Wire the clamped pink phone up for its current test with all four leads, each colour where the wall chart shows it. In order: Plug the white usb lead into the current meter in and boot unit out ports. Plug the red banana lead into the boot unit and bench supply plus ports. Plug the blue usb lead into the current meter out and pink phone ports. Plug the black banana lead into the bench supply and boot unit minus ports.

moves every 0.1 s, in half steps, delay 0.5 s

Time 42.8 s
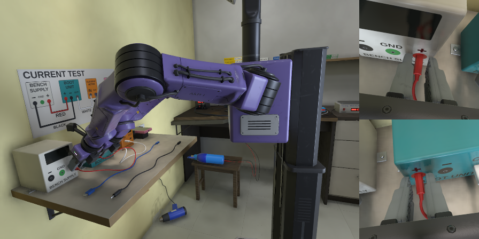C513 R406578450432567530540500592021e499509488 L396577424432567530541500591021e480499351

R589484607499550498500 L526484461500448500500
R592488609499554498500 L526488459500446500500
R592492609501558498500 L528490459500440500500
R590494609501562498500 L528496459499436498500
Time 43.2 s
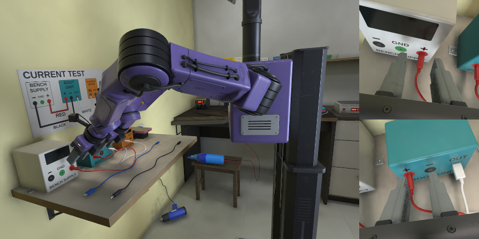C513 R416569455435567536549501587032e500498495 L400569420429567522530500595036e483494347

R589500612501568498500 L528500459500432500500
R587506612499574498500 L530504460498426499500
R586510610499580498500 L533510461498420501500
R583514607499584496500 L535512463498414501500
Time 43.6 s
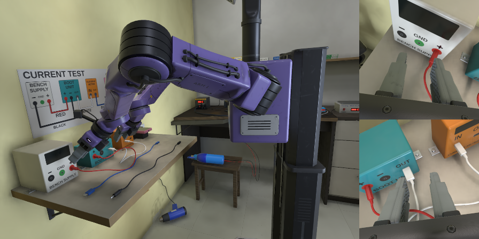C513 R430567472447568551571501571032e502489503 L405566413426567501501500600036e484491349

R582516603499588496500 L539516468500408500500
R578520596499588496500 L540518472500408500500
R570522584501582498500 L539522478499416498500
R557532569501570498500e498524528 L535530484498428499500
